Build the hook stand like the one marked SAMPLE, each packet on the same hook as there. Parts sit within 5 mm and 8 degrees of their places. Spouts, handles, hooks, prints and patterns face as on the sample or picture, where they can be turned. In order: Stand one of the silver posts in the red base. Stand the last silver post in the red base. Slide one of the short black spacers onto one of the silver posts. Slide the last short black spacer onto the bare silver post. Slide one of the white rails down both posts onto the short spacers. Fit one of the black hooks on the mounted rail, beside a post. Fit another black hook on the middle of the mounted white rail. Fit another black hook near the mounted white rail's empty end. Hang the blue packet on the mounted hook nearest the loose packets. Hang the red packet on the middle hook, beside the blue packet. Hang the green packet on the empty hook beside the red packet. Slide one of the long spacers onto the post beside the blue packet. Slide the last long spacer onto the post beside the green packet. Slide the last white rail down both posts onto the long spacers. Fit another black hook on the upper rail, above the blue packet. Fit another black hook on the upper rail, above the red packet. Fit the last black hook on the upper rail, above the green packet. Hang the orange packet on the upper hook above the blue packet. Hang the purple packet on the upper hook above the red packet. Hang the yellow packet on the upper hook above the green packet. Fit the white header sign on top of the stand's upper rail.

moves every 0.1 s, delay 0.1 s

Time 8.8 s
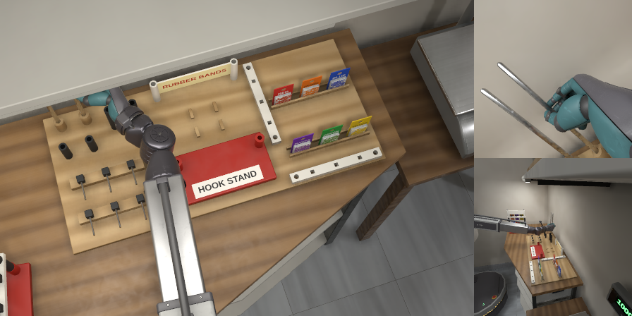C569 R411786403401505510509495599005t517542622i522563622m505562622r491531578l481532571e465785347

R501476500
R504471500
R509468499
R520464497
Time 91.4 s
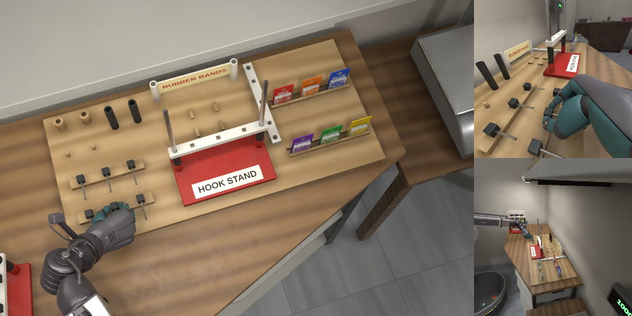C569 R432823348479576561595500532003t515531622i516562622m506536587r491531578l482532570e433782287

Ri499503500
Ri500499500
Rt499500500i500499500
Rt500504498i500501500m500500498r500500498
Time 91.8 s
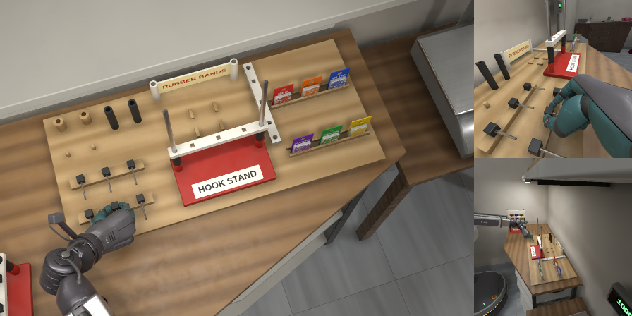C569 R432823348479576561595500532001t515534622i516564622m506536587r491531578l482532570e433782287

Rt501509497i501497500m500498496r501499496l501500497
Rt501511496i501494499m500498496l502499496
Rt501508497i501492498m500498496r500499496
Rt500509497i501490498m500498496r500499496l502499496
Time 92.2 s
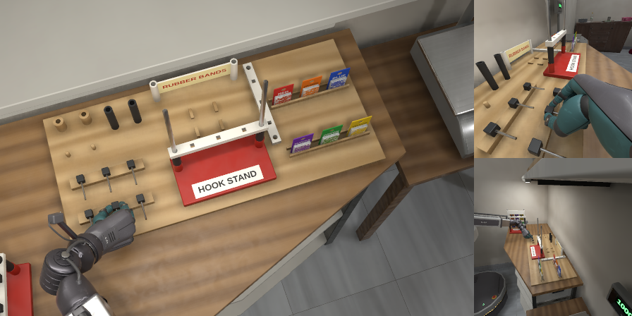C569 R432823348479576561595500532000t516538621i516565623m506535584r492531575l483531567e433782286

Ri501491498m500498496r500499496l501499496
Rm500499496r500499496
R501499501m500499496r500499496l501499496
R501492501m501499496r500499496
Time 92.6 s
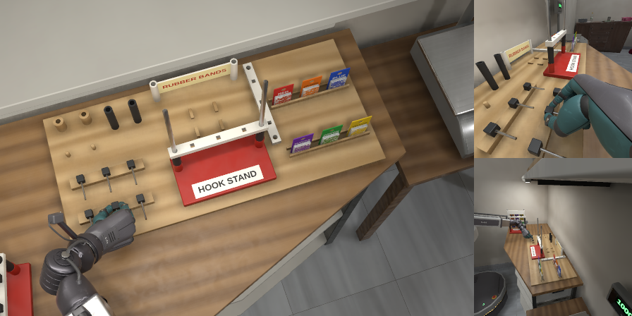C569 R432823348479576561595500532000t515537621i516564622m506533579r492529572l484530562e433782286

R501483501m501499496r500499496
R505475502t501509497m500499496r500499496l500501498
R511471505499500499500
R521467508m500500496r500500496
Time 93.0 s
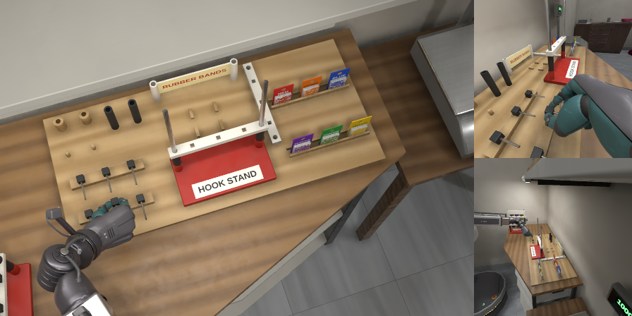C569 R434815348479577561595500532000t515538621i516564622m507532574r492528568l484530559e434776286

R531465511500500500500l500501499
R538466513
R541470514m500500498r500500497
R543472515
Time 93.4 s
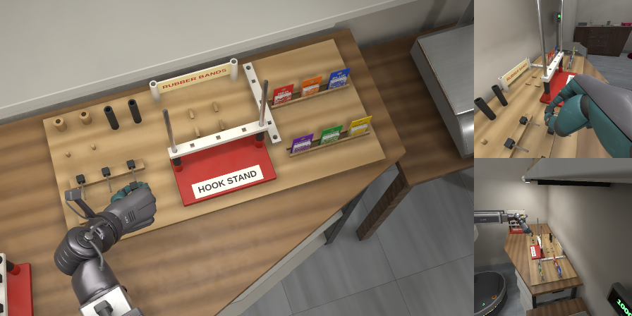C569 R448800353479577560595500532000t515538621i516564622m507532571r492528565l483531557e444763289

R543474515
R544477516
R545479517
R546481518
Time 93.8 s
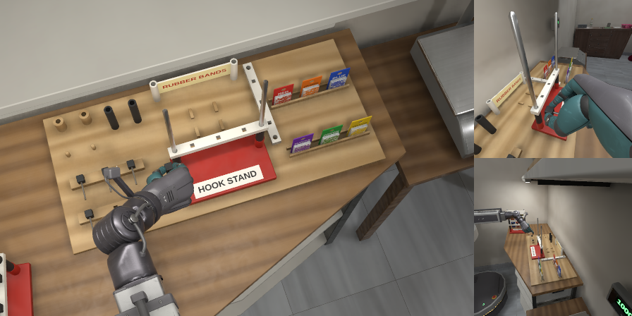C569 R467789359479577560595500532000t515538621i516564622m507532570r492528564l483531557e460754294

R547484519
R547488521
R545492523501500499500
R543498527
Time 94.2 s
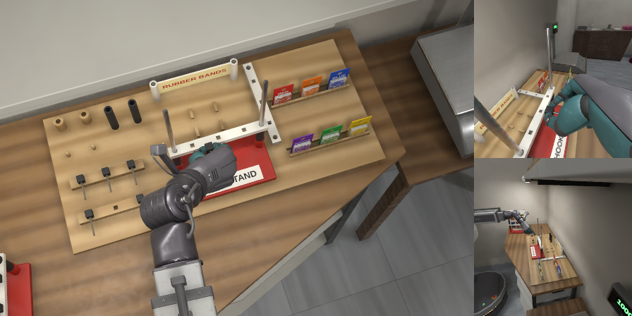C569 R488782368479577560595500532000t515538621i516564622m507532570r492528564l483531557e476748301

R539505529501501499500
R528513528501501499500
R516519524501500498500
R505519517
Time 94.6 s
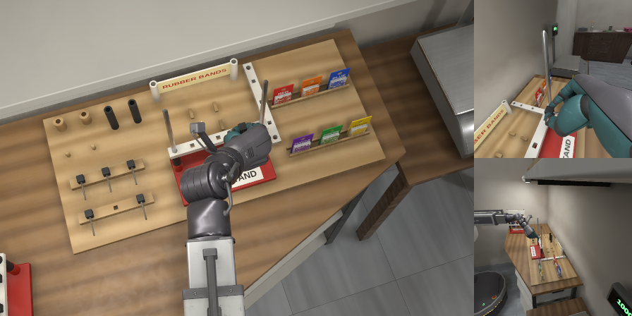C569 R502785380480577561595499532000t515538621i516564622m507532570r492528564l483531557e489750311

R500515510
R498508505
hold
hold
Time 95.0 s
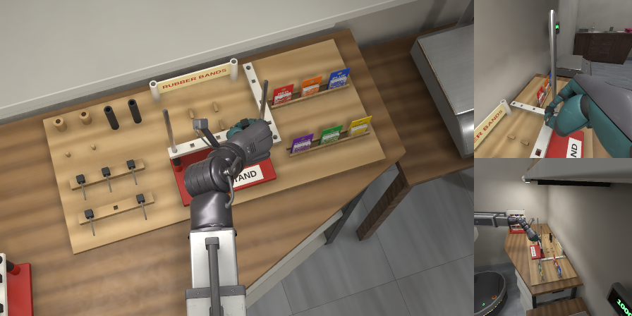C569 R503790384481577561595498532000t515538621i516564622m507532570r492528564l483531557e489755316

R500501501
hold
R500500501
R500501501500501500500
R499503501500502500500
R499505501500502500500
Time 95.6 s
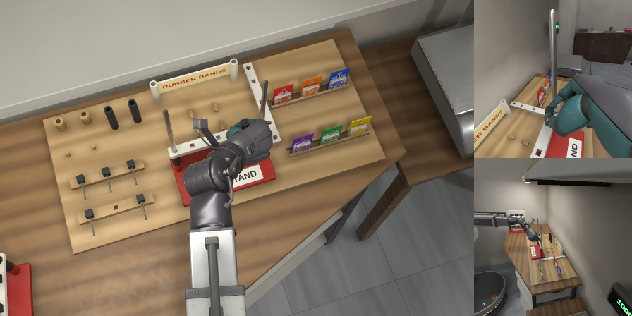C569 R503791384481577562595498532000t515538621i516564622m507532570r492528564l483531557e489756316

R499506501499502500500
R499506501
R499505502
R500505501
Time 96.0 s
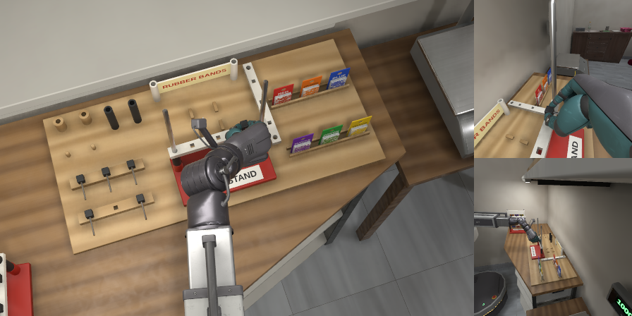C569 R503793384483577562596498529000t515538621i516564622m507532570r492528564l483531557e488757317

R500505501
R500506501t502508498i501491498
R500506501
R500504500
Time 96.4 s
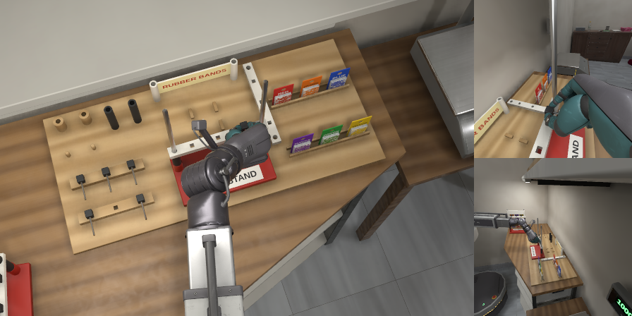C569 R503795384483577562596498529000t515538621i516564622m507532570r492528564l483531557e488759317

R500502500
hold
hold
Rt501508497i501492498
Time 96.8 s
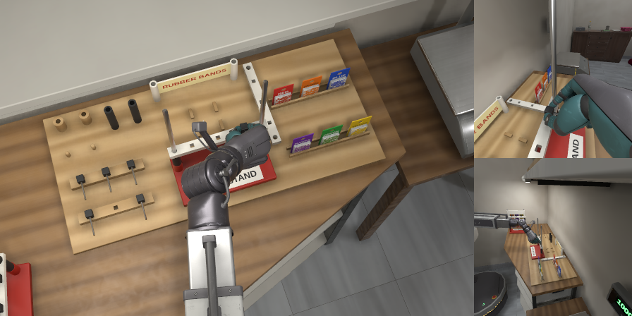C569 R503797384483577562596498529000t516537622i516564622m507532570r492528564l483531557e488760317

Rt500503499i500497500r500500499
Rt500499500i500501500r500500501
Rr499500500
Rt500499500r500500499
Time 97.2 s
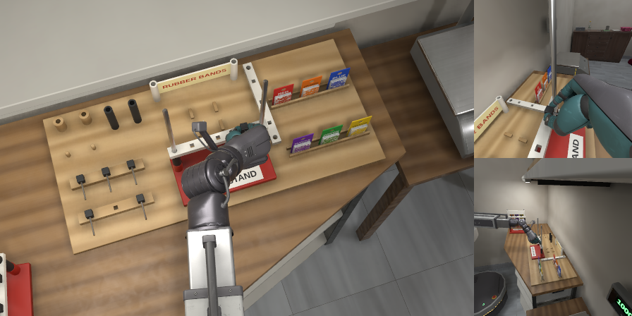C569 R503796384483577562596498529000t516537622i515565623m507532570r492528565l483531557e488760317

Rt500499500i500501500r500500499
Rt500498500i500502500
Ri500502500
Rt500498500m500500502r500500501l500500501
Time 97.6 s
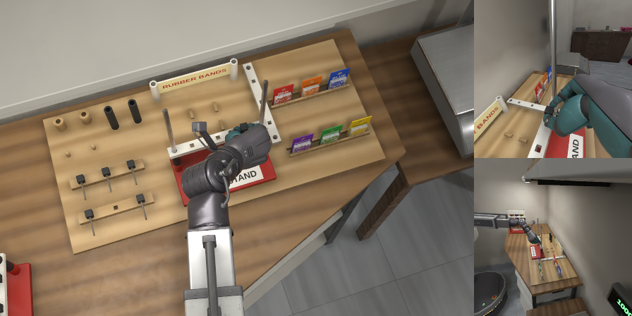C569 R503796384483577562596498529000t515535622i515566623m507532570r492528565l483531557e488760317

Rt500495500i500502500m500502506r500500503l500500506
Rt500494500m500501506r499502509l500500505
Rm499502511l500501509
Rt500497500m499502507r499501505l500500504
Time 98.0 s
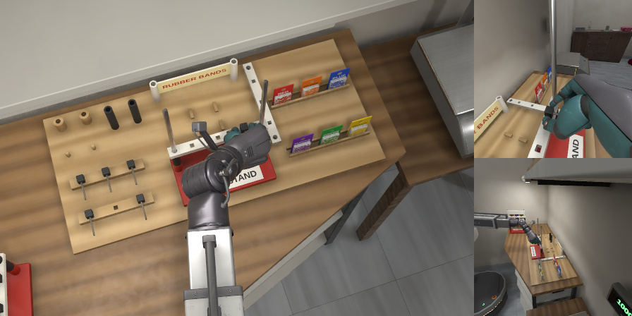C569 R503796384483577562596498529006t515530622i515568623m507533576r492529571l483531561e488760317

Ri500499500m499503506r500501503l500500504
Rm500502504r500501503l500500502
Rr500501503l500501502
Rl500501502
Rm500500503l500501504
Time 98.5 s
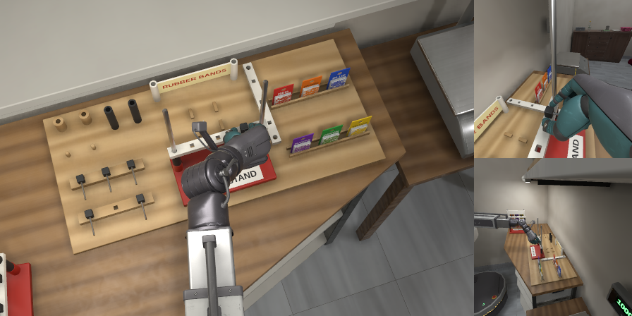C569 R503796384483577562596498529009t515528622i516568623m506536584r492531577l483532567e488760317

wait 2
R501493495t500499500
R502486489
R501482484
R495480480
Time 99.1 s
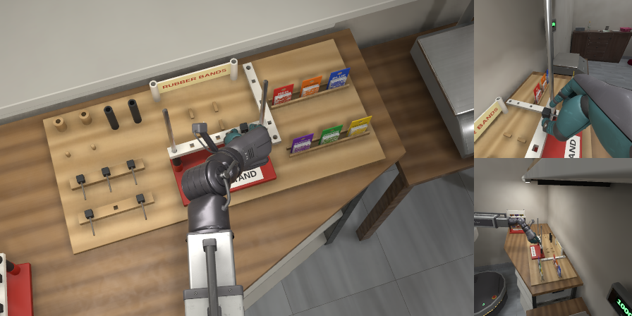C569 R503793381483577561596498529009t515527622i516568623m506536587r491531578l482532570e488758315

R481483476
R468488474500499501500
R459496477
R454504481
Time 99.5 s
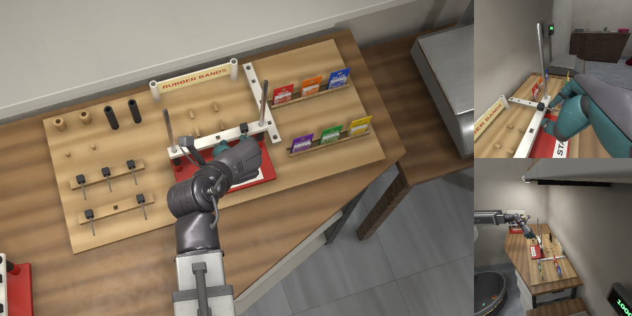C569 R496786371482577562596498530010t515527622i516568623m506536587r491531578l482532570e483752304

R452510485
R452513488
R452515491500499501500
R452517492
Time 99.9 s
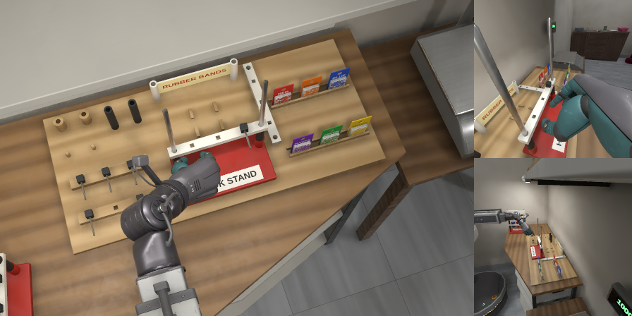C569 R475789363482577562596498530010t515527622i516568623m506536587r491531578l482532570e467754298

R454520494
R454522496
R454524498499499501500
R456524500
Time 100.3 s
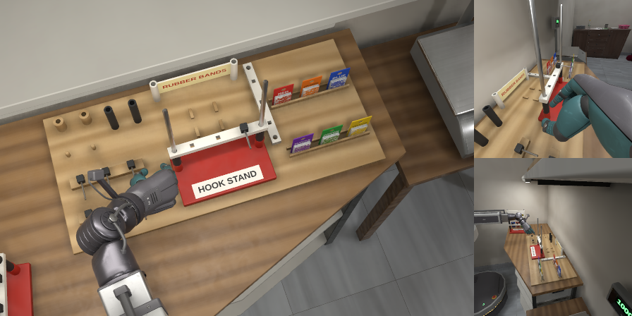C569 R454798360482576562595499530010t515527622i516568623m506536587r491531578l482532570e450761296

R457527502
R459529504500499501500
R465529508
R473528511
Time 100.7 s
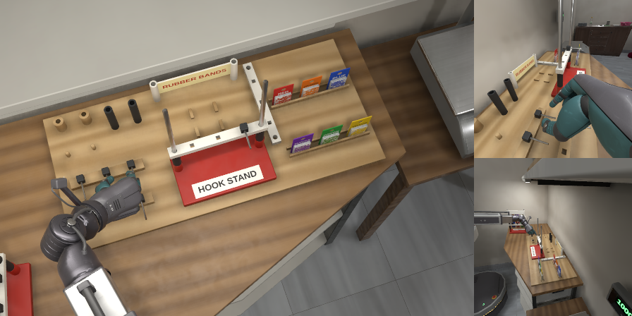C569 R435809360481576562595499531010t515527622i516568623m506536587r491531578l482532570e434771298

R484524514
R492520514
R496516513
R497512510
